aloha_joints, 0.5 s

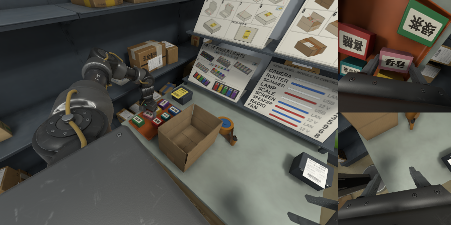R joints 96 46 -101 131 -50 -5 95, 433 -138 235, 12 52 -85, 98 -22 0, 79. L joints 83 68 -122 76 -52 6 -63, 418 621 25, -1 0 -100, -29 96 0, 74. Torso joints 820. Base. Head 49 46. Camera 103 60 697, 46 52 -72, 75 -66 0
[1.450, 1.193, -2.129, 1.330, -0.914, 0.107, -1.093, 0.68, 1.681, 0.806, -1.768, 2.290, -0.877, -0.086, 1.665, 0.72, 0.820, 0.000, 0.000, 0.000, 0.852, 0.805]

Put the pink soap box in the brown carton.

[1.684, 1.277, -2.062, 1.555, -1.178, 0.042, -1.162, 0.58, 1.680, 0.807, -1.768, 2.286, -0.877, -0.084, 1.662, 0.72, 0.820, 0.000, 0.000, 0.000, 0.851, 0.805]
